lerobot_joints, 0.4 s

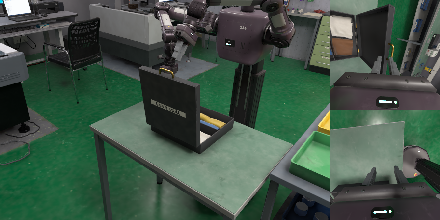R joints 116 64 -128 124 -72 1 57, 378 -276 130, 0 0 -100, -100 0 0, 52. L joints 133 3 -121 66 -65 19 67, 674 22 434, 57 0 -82, 82 3 57, 21. Torso joints 710. Base. Camera 1538 732 797, -65 -58 -48, -67 74 1
{"right_j1.pos": 116.3, "right_j2.pos": 64.2, "right_j3.pos": -128.5, "right_j4.pos": 124.5, "right_j5.pos": -71.7, "right_j6.pos": 0.7, "right_j7.pos": 56.8, "right_grip.pos": 47, "left_j1.pos": 132.9, "left_j2.pos": 3.0, "left_j3.pos": -120.7, "left_j4.pos": 66.0, "left_j5.pos": -64.8, "left_j6.pos": 19.2, "left_j7.pos": 66.9, "left_grip.pos": 19, "t1.pos": 710.4, "forward.pos": 0.0, "left.pos": 0.0, "turn_left.pos": 0.0}

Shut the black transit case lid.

{"right_j1.pos": 116.3, "right_j2.pos": 64.2, "right_j3.pos": -128.5, "right_j4.pos": 124.5, "right_j5.pos": -71.7, "right_j6.pos": 0.7, "right_j7.pos": 56.8, "right_grip.pos": 47, "left_j1.pos": 129.2, "left_j2.pos": -0.2, "left_j3.pos": -122.9, "left_j4.pos": 57.8, "left_j5.pos": -62.4, "left_j6.pos": 19.4, "left_j7.pos": 63.8, "left_grip.pos": 19, "t1.pos": 710.4, "forward.pos": 0.1, "left.pos": 0.0, "turn_left.pos": 0.0}
